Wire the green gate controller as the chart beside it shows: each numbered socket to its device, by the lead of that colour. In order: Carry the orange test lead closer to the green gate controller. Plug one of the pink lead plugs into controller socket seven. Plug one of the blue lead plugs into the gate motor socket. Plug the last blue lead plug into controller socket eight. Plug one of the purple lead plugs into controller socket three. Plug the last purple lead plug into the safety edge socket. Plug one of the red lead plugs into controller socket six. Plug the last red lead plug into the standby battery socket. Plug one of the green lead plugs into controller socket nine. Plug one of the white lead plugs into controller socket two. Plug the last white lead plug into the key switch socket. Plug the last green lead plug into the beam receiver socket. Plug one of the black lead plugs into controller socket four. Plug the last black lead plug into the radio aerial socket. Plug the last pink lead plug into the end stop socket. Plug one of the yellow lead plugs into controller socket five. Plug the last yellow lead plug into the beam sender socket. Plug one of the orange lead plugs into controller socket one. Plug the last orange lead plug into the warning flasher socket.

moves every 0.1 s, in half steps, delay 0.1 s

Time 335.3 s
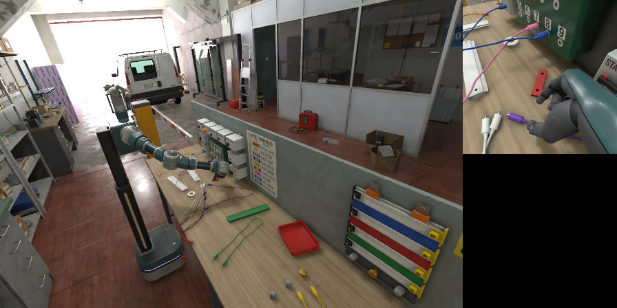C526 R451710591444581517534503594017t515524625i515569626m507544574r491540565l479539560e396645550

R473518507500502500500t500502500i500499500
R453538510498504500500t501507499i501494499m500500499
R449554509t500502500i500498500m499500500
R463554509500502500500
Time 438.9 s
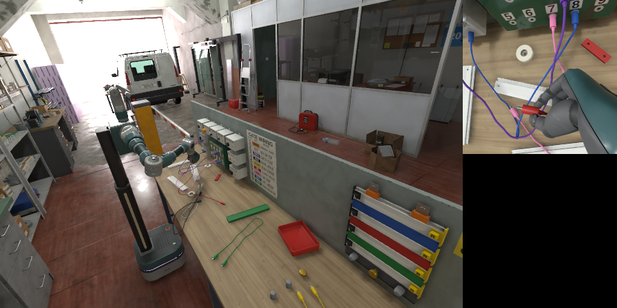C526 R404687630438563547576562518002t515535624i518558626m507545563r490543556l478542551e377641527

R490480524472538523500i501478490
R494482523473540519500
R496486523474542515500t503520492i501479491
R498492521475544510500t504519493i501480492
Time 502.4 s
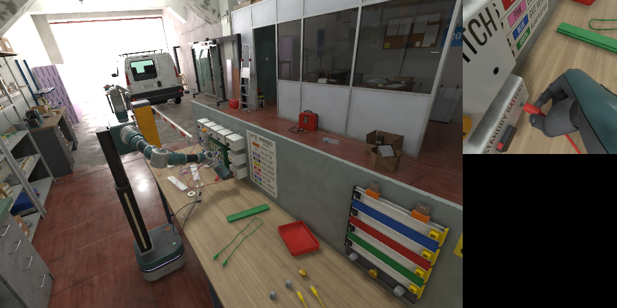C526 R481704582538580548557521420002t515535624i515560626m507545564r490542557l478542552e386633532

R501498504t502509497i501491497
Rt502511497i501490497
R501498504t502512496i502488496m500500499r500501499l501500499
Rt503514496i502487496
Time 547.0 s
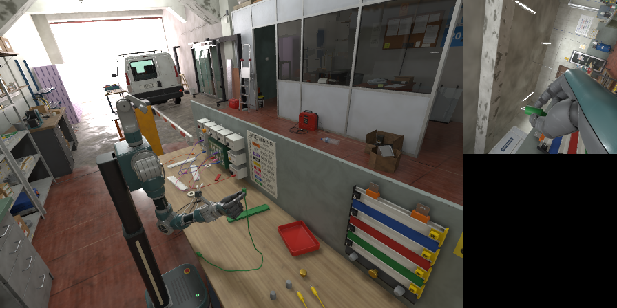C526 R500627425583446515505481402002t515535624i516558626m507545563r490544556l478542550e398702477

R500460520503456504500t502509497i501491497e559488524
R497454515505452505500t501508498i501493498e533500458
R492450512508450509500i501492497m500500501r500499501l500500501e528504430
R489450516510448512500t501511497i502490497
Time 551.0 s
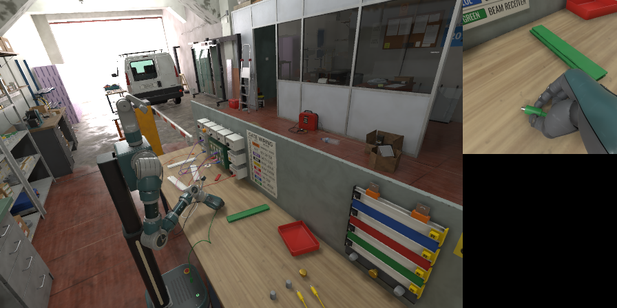C526 R463723533527581553587504450003t516534624i516559626m507545563r489542557l478542551e389698448

hold
R500500502
hold
hold
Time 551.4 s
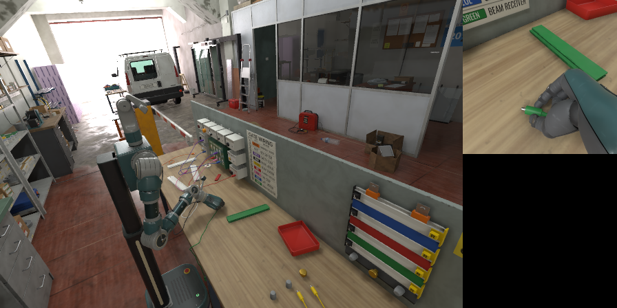C526 R463723533527581553587504450003t515534624i516559626m507545563r489542557l478542551e389698448

hold
hold
hold
Rt501504499i501496499
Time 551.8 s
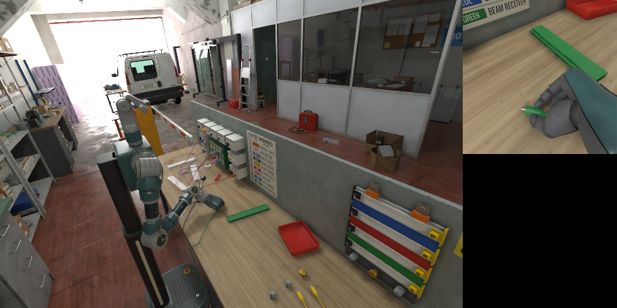C526 R464723533527581553587504450003t515534624i516559626m507545563r489542557l478542551e389698448

Rt500501500i500499500
Rt500499500i500501500
Rt500498500i500502500
Rt500498500i499502500
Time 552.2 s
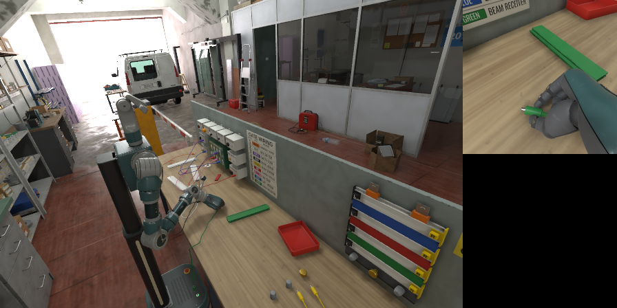C526 R463723533527581553587504450005t515533625i516560626m507545563r489542557l478542551e389698448

Rt500498500i499503500
Rt500493500i499510499m500500502r500499502l500499501
Ri499511499m500497504r500499504l501498505
Ri500511499m500499504l500499503
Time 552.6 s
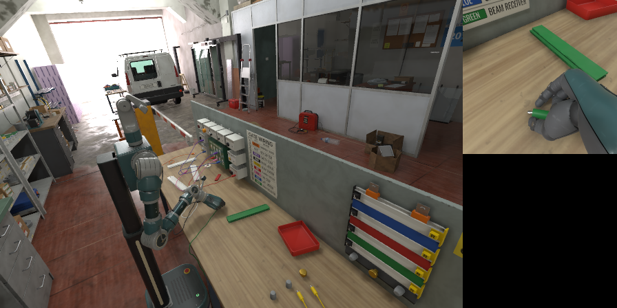C526 R463723533527581553587504450012t514528625i515566625m507545564r490542558l478541552e389698448

Rm500499507r501497504l501498503
R500494500m499500506r500499505l501498503
R498482500i500498501m499500506
R495470495i500496501r500501503l500500502
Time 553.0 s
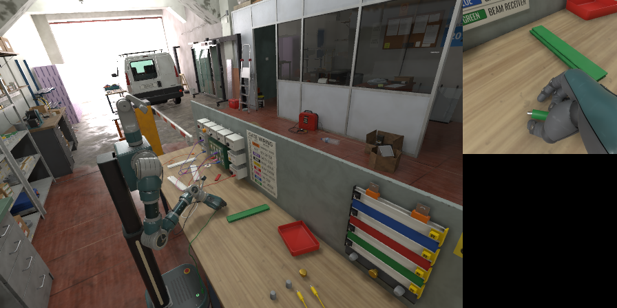C526 R464722533527581553587504450018t514525624i515574625m506543572r490540564l479538557e389698448

R489464484i500495500l500500501
R485462474i500497500r500500501l500500501
R482464469l500500501e493490471
R482468469e495488470
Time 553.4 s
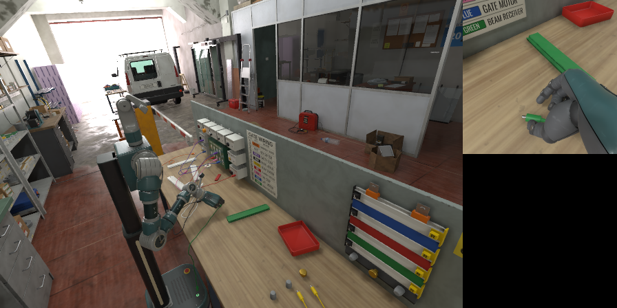C526 R462715529527581553587504450017t514525624i515570625m506543574r490540566l479538559e388698446

R486474476l500501501e494490477
R489484486e496494487
R495494495e499498494
Re500498498
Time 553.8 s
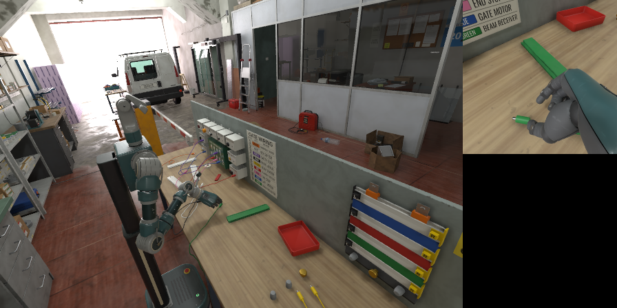C526 R459710524527581553587504450017t514525624i515570626m506543574r490540566l478539560e387696441

hold
hold
hold
hold
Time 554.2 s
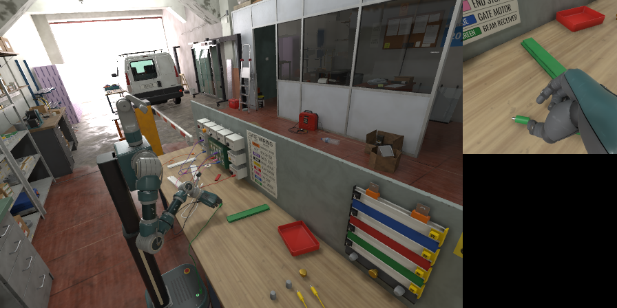C526 R459710524527581553587504450017t514525624i515570626m506543574r490540566l478539560e387696441

hold
hold
hold
hold
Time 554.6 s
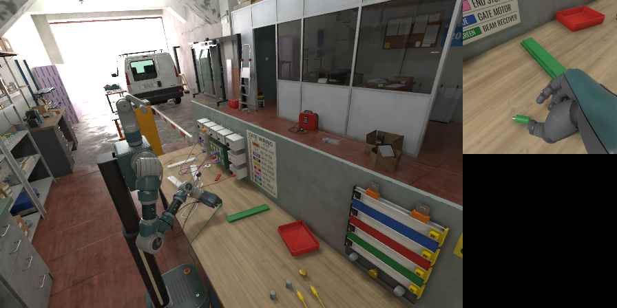C526 R459710524527581553587504450017t514525624i515570626m506543574r490540566l478539560e387696441

hold
hold
hold
R507490484
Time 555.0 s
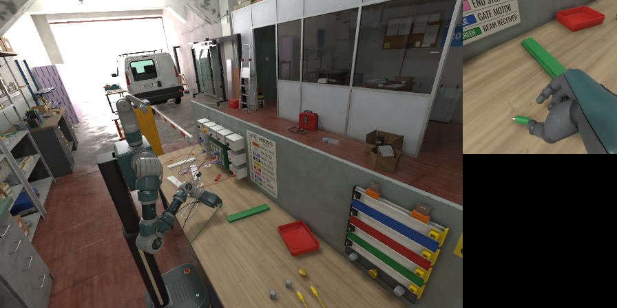C526 R459710524527581553587504450017t514525624i515570626m506543574r490540566l478539560e387696441

R516480467
R528470450e521484458
R534464441e528478450
R537462436e529474444
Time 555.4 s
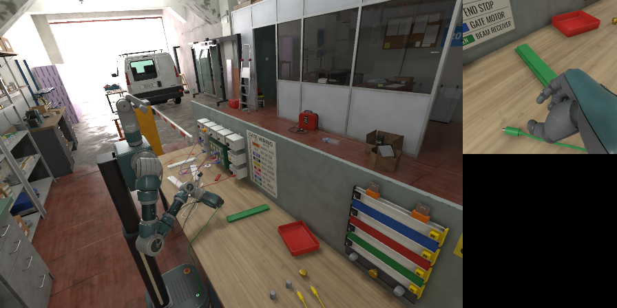C526 R464705516527581553587504450017t514525624i515570626m506543574r490540566l478539560e389694436

R534466441e525472447
R522478462e516480465
R508490486e508490486
Re502498498
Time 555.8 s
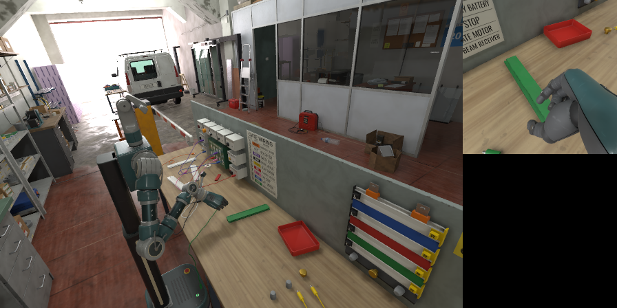C526 R470700506526581553587504451017t514525624i515570626m506543574r490540566l478539560e394689426

hold
hold
hold
hold
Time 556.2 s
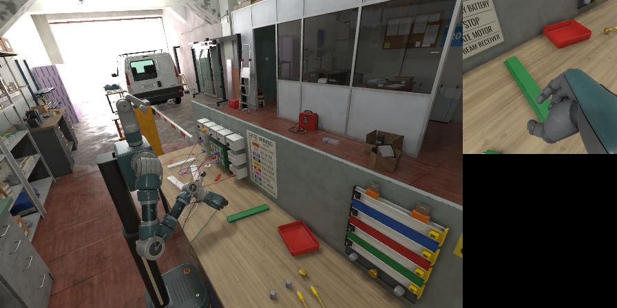C526 R470700506527581553587504450017t514525624i515570626m506543574r490540566l478539560e394689426

B500502500
B500508500
B500515500
R497498505 B500523500
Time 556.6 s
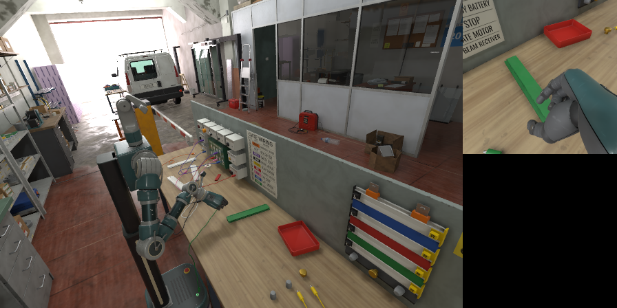C526 R469700507527581553587504450017t514525624i515570626m506543574r490540566l478539560e394689427

B500531499
B500538499
B500544499
B500549500
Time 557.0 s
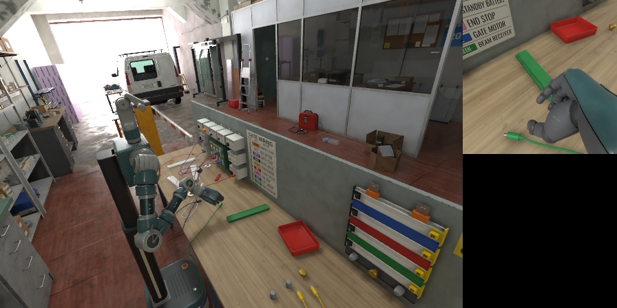C526 R462699519527581553587504450017t514525624i515570626m506543574r490540566l478539560e388689438

B500554500
B500559499
B500563499
B500567499
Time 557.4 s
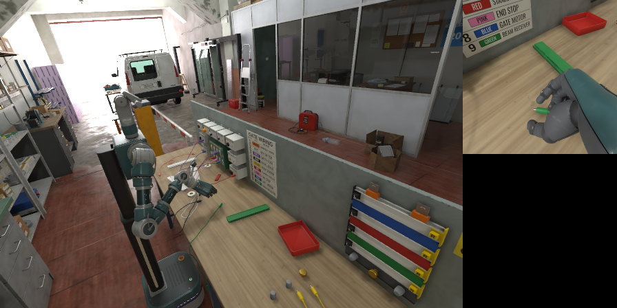C526 R451700539527581553587504450017t514525624i515570626m506543574r490540566l478539560e377689457

B500570500
B500572499
B500574499
B501575499
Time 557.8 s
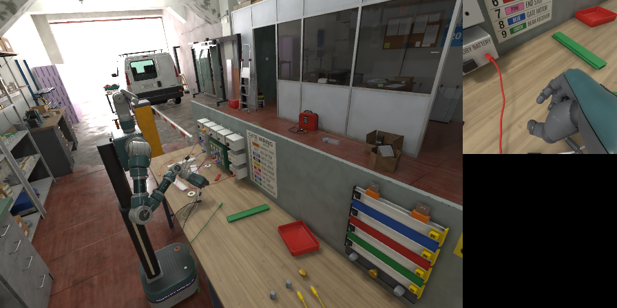C526 R436699565527581553586504450017t514525624i515570626m506543574r490540566l478539560e362689482

B501575499
B500573499
B500572499
B500570499
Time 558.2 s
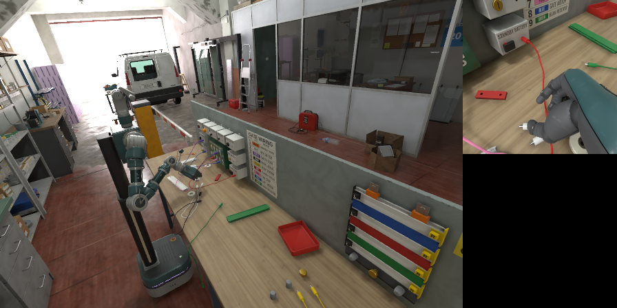C526 R421700592527581552586504450017t514525624i515570626m506543574r490540566l478539560e346689509

B500567499
B500563499
B500559500
B500554500
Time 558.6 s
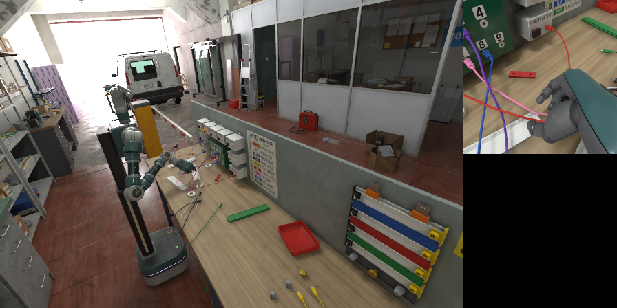C526 R407699615527581552586504449017t514525624i515570626m506543574r490540566l478539560e332689533

B500548500
B500542499
B500536499
B500530499
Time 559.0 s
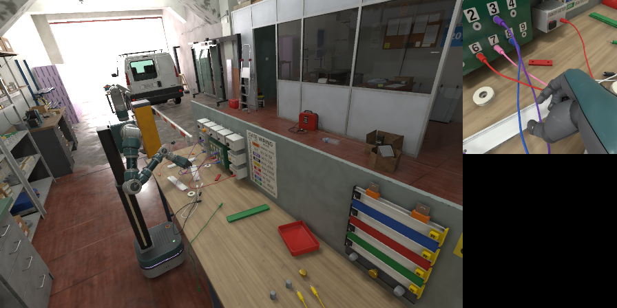C526 R398700632527581552586504449017t514525624i515570626m506543574r490540566l478539560e322688551

B500523500
B500515500
B500507500
hold
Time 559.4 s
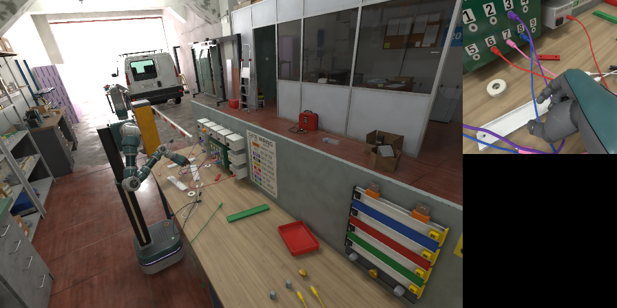C526 R393699640527581552586504449017t514525624i515570626m506543574r490540566l478539560e317688560

hold
hold
hold
hold
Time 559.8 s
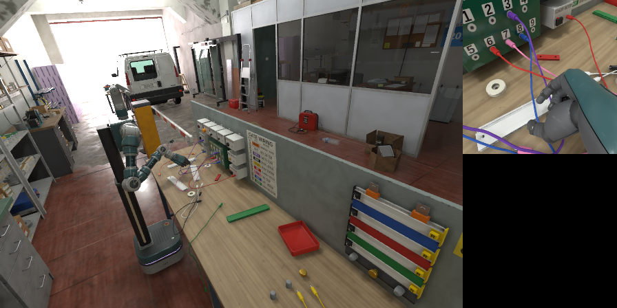C526 R393700640527581552586504449017t514525624i515570626m506543574r490540566l478539560e317689561

hold
R515502479495502507500
R532504454490506514500
R552506428485508521500e554480474
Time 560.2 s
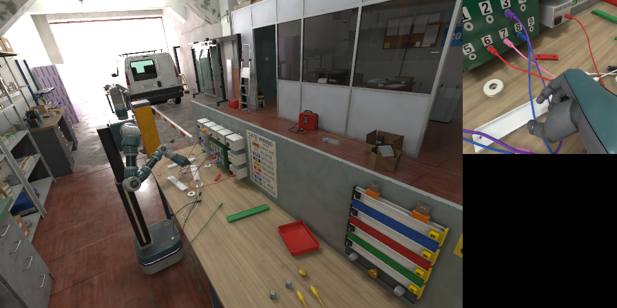C526 R395700637525583550585505448017t514525624i515570626m506543574r490540566l478539560e318688560

R561508412483508528500e563472466
R566508403485506527500e556464462
R565508399488504526500e541460458
R561508398496500523500e525460457
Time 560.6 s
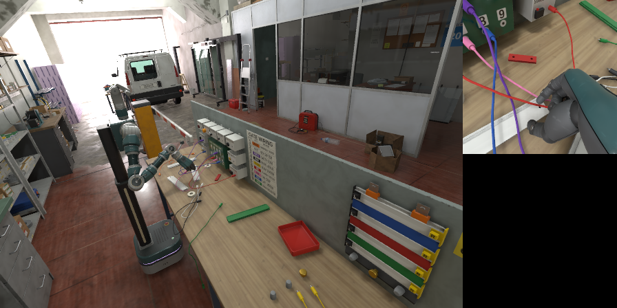C526 R408702618512591540581515443017t514525624i515570626m506543574r490540566l478539560e329683554

R559508396501498518500e513460459
R556510392505494515500e503464463
R554508391508492513500e501468469
R552508391512492508500e498474476
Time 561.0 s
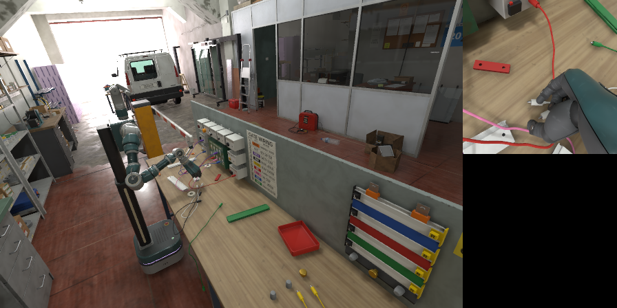C526 R421704596498591542580527446017t514525624i515570626m506543574r490540566l478539560e333675546

R552508391515490503500
R549510390516490499500
R549510388515490495500
R547508390515490491500
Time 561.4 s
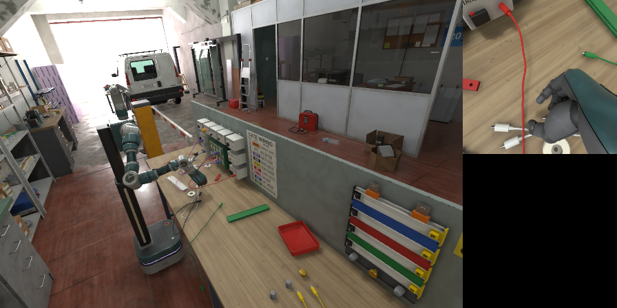C526 R432706573492586551582534455017t514525624i515570626m506543574r490540566l478539560e333670542

R548508392514492485500
R548508392511494482500
R550508392506496479500
R550506392502498475500
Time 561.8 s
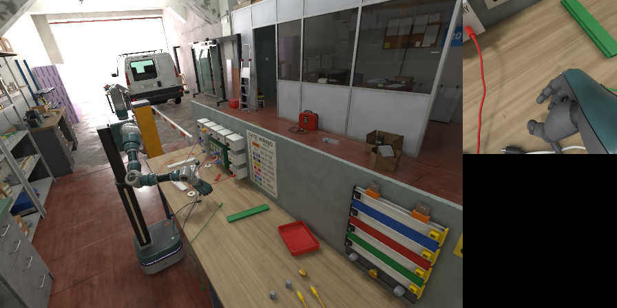C526 R443707550497581559588530464017t514525624i515570626m506543574r490540566l478539560e338668541

R548506396497502472500
R544506407493504473500
R538506420491506475500
R528504442492506479500
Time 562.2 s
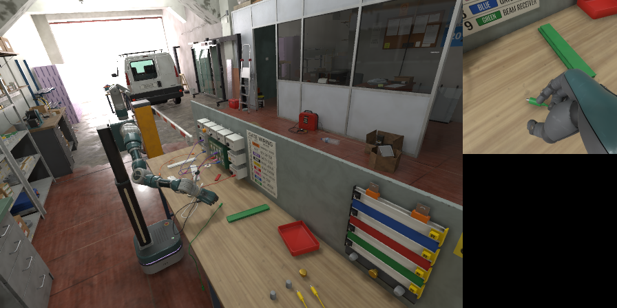C526 R454709528513580558592512462017t514525624i515570626m506543574r490540566l478539560e348666543

R518504462494504487500
R507500482495502493500
hold
hold
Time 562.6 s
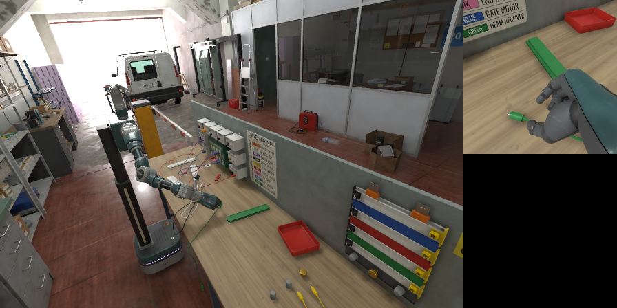C526 R458710520521581555592503460017t514525624i515570626m506543574r490540566l478539560e354664545

hold
hold
hold
R497496505
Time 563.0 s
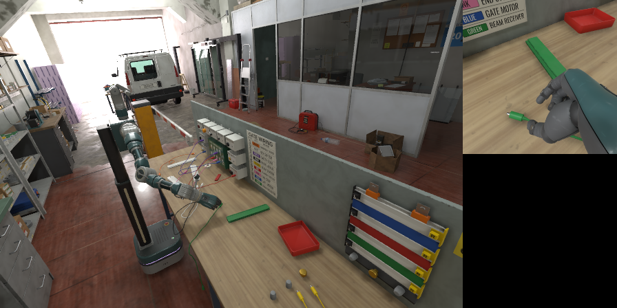C526 R458710521521581555591503460017t514525624i515570626m506543574r490540566l478539560e353665545

R495496505
R494496503
hold
hold
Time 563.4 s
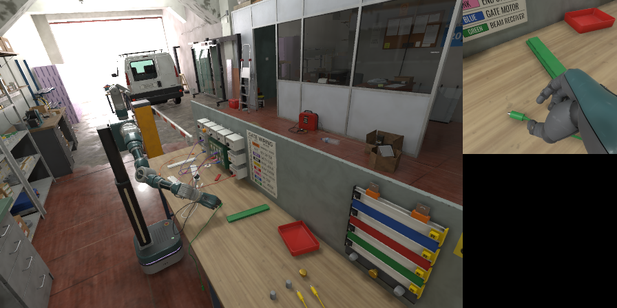C526 R458709521521581555591503460017t514525624i515570626m506543574r490540566l478539560e353665545

hold
hold
hold
hold
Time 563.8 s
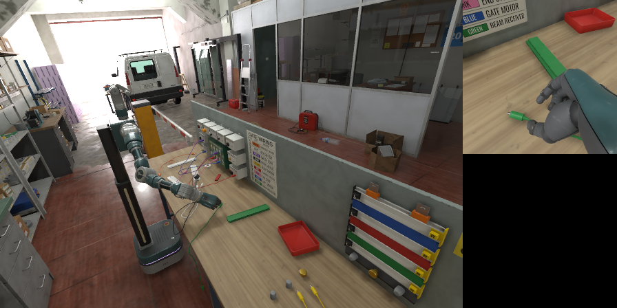C526 R458709521521581555591503460017t514525624i515570626m506543574r490540566l478539560e353665545

hold
hold
hold
R506518523t501501500i500498500
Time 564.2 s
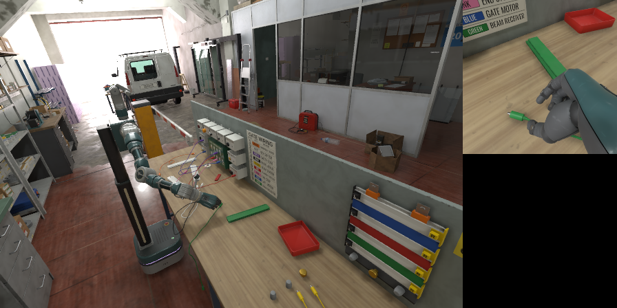C526 R458709521521581555591503460017t514525624i515570626m506543574r490540566l478539560e353665545

R516542544500500498500t501503499i500496499
R517558548t501509498i501491498m500500498r500500498l501500498
R513558536500500498500t500502500i500497500m501500500r500500501l501500500
R506538521500500498500t500506499i500494499m500500499r500500499l500500499
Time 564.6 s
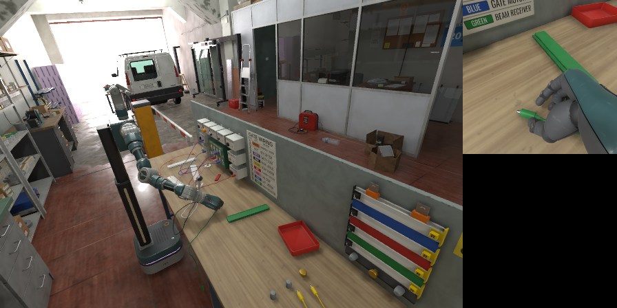C526 R461718528522581555592502460008t515530623i516564624m506543573r490540565l479539559e355668549

Rt500497501i499503501m500500501r500500501l500500501
Rt500497501
R494496501
hold
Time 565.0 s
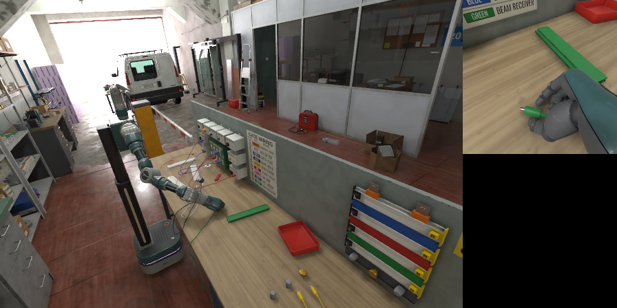C526 R462722530522581555592502460011t515528624i515565625m506543574r490540566l479539559e357670552

hold
hold
R496496501
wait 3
R496498501
R496500501
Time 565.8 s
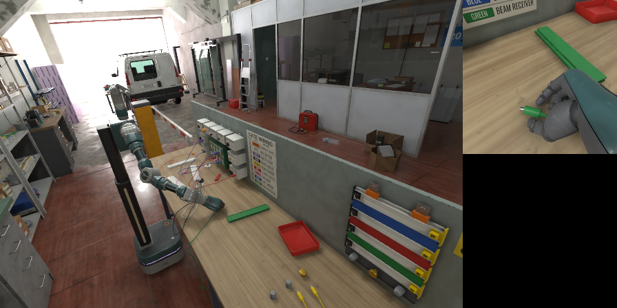C526 R462722529522581555592502460012t515527625i515566625m506543574r490540566l479539560e357670551

hold
R494502503
Ri500501500
R494504503
R496504503
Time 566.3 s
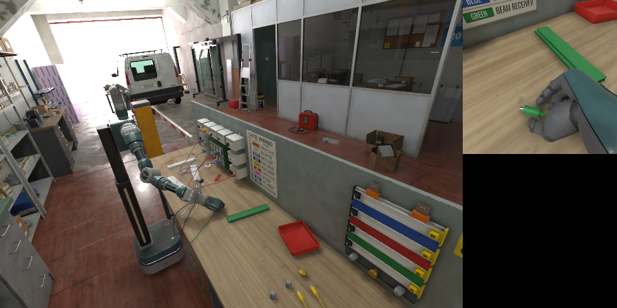C526 R462722529523581555592501460012t515527625i516566625m506543574r490540566l479539560e357670552

Ri499501500
Rt500506500i500496500
hold
R494502503i500496500
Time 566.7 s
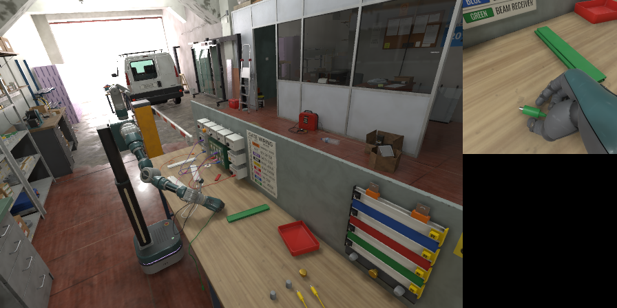C526 R462722529523581555592501460010t516529625i516565626m506543574r490540566l479539560e357670552

R495502505t499505500i500494500
Rt499505500
Rt499505500i500494500
Rt500503499i500496499
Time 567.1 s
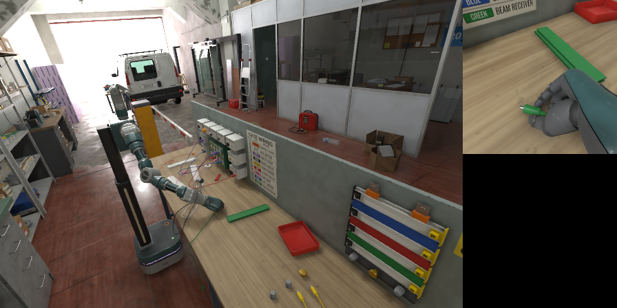C526 R462722529523581555591501460003t515534625i516561626m506543574r490540566l479539560e357670552

Rt500507497i501492497m500500499r500500499l500500499
R494502503t501511496i502488496m500500497r500500497l500500497
Rt501513496i502488496l501500497
Rm500500497r500500497
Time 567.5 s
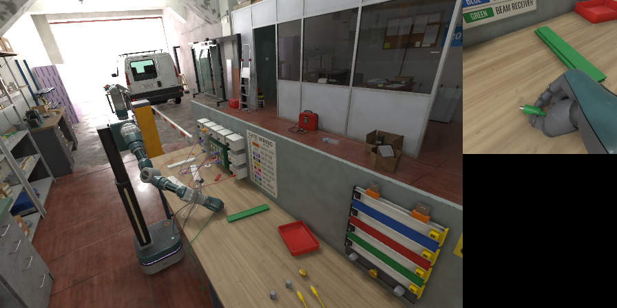C526 R462722529523581555592501460001t516535624i516559626m506544572r490540564l479539558e357670552

Rm500500497r500500497l501501498
Rm500500497l500500498
Rm500500497r500500497l500500498
Rm500500497r500500497l500500498
Rt500506498i500494498m500500499r500500499l500500499
Rt500499500i500499500m500500502r500500502l500500501
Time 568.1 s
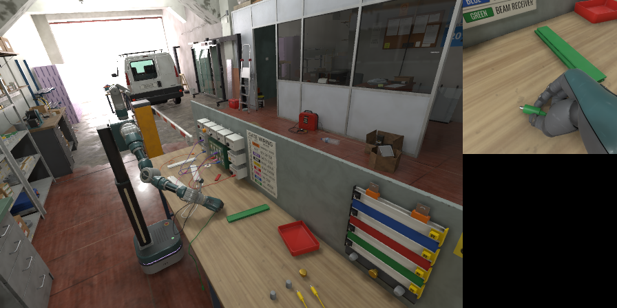C526 R462722529523581555592502460001t516535625i516559626m506544567r490540559l479540554e357670552

Ri500501500m500500502r500500502
Rt500499500i500502500
Rt500499500i500503500
Rt500497500i500504500
Rt500496500i500505500
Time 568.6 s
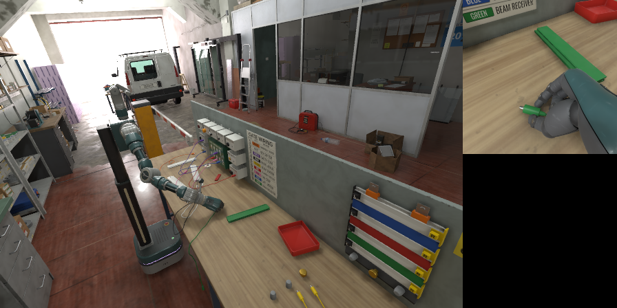C526 R462722529523581555592502460004t516533625i516561625m506544569r490540561l479540555e357670552

Rt499496500i499505500
Rt499496500i499505500
hold
hold
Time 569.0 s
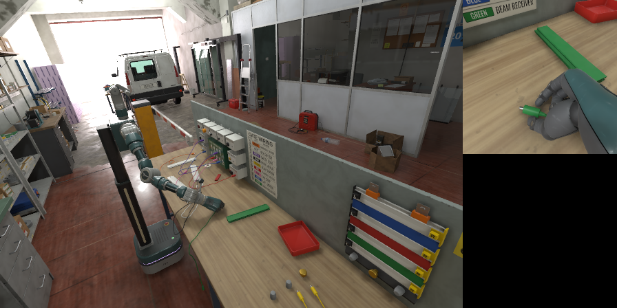C526 R462722529523581555592502460009t516530625i516564625m506544569r490540561l479540555e357670552

Rt499501500m500500506r500500505l500499505
Rt500506499i500497500m500500504r500500504l500499504
Rt500511497i501493498m500500501r500501500l501500500
R496500503t500512497i501491498m500500497r500500497
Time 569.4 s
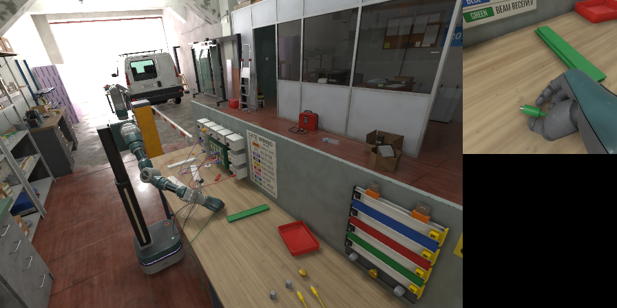C526 R462722529523581555592502460009t516530624i516565625m506543573r490540565l478539559e357670552

Ri500492498m500500497r500500497
Rt500503500i500497500m500500497r500500497l501500498
R496500503t500501500i500498500m500500497r500500497l500500498
Rt500503499i500497499m500500497l500500498
